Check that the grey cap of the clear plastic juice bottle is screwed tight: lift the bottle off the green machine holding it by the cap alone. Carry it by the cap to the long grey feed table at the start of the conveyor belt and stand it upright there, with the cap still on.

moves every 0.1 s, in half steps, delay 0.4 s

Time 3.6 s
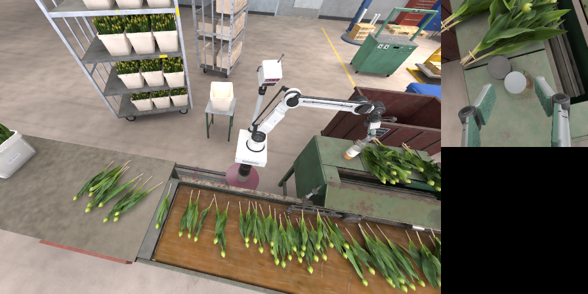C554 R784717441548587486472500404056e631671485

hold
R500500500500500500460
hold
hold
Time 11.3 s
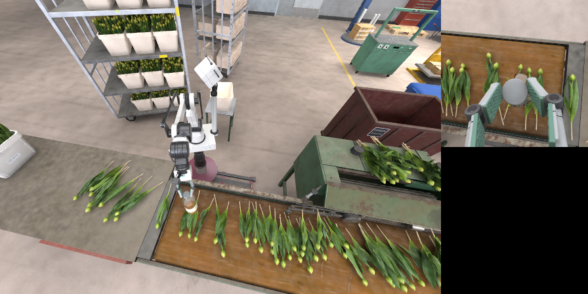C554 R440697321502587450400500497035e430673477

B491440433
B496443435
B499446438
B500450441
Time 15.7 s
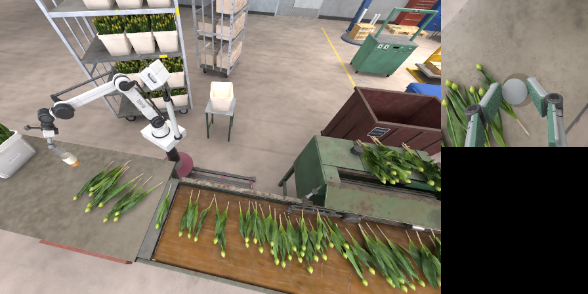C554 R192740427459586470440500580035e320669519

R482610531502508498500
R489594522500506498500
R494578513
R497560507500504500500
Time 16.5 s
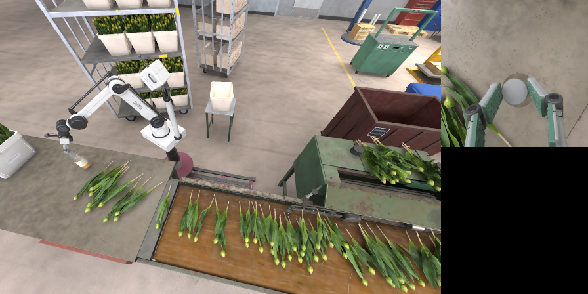C554 R184776440457586474448500586035e309673515

R500510500
hold
hold
hold
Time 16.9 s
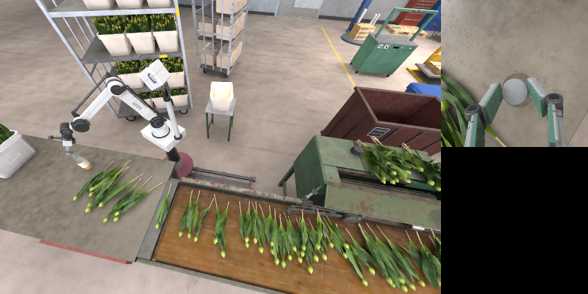C554 R183782440457587475449500586035e307674514

R500504500
R498500498500500500520
hold
hold
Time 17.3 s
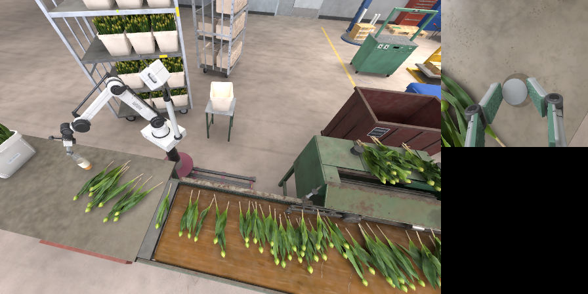C554 R184782441456586475449500586035e307674514

hold
R502496502500500500524
R509484505
R518466509
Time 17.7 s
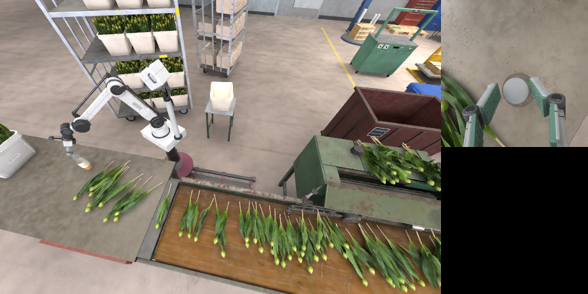C554 R183782440456586475449500586055e307674514

R529442518
R540422522
R549404529
R555396532
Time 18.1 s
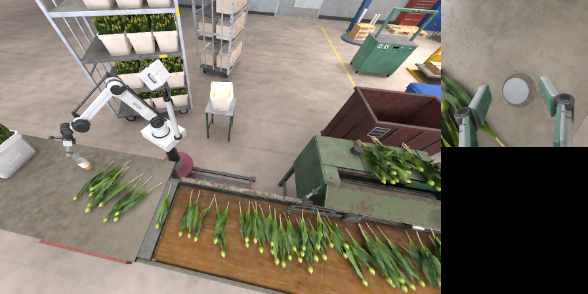C554 R184780441456586475449500586079e309673515

R551404529
R542420524
R524450514
R511474506
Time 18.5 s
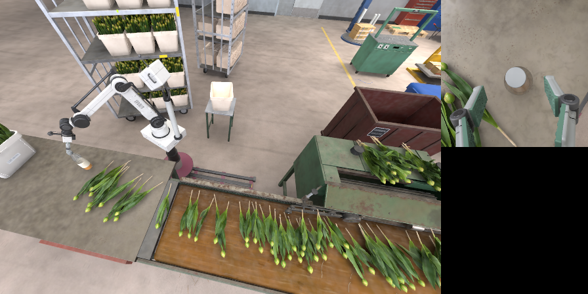C554 R189770444456586475449500586080e317669519

hold
hold
hold
hold
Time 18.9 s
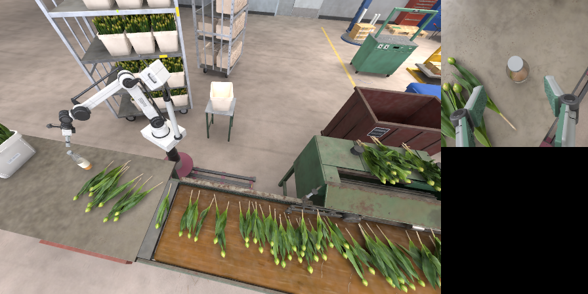C554 R197755448456586475449500586080e329666527

hold
hold
hold
hold
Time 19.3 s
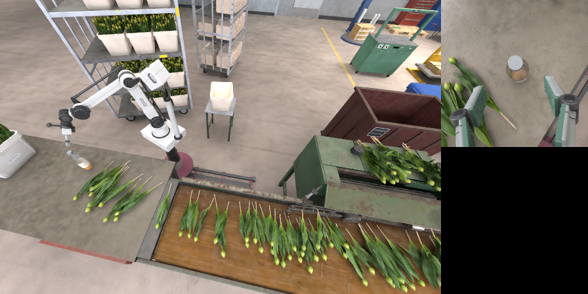C554 R197754448456586475449500586080e329666527

hold
hold
hold
hold
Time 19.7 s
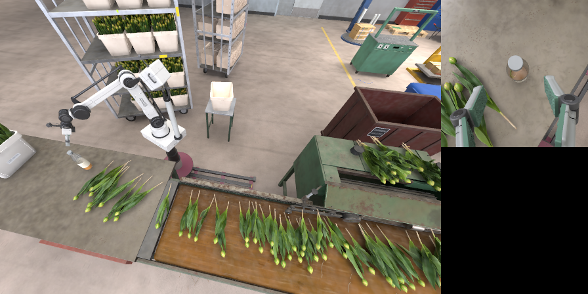C554 R197754448456586475449500586080e329666527

hold
hold
hold
hold
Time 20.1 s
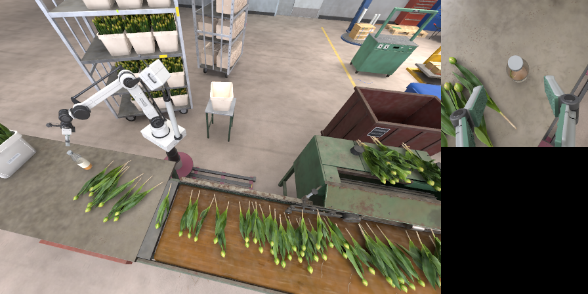C554 R197755448456586475449500586080e329666527

done
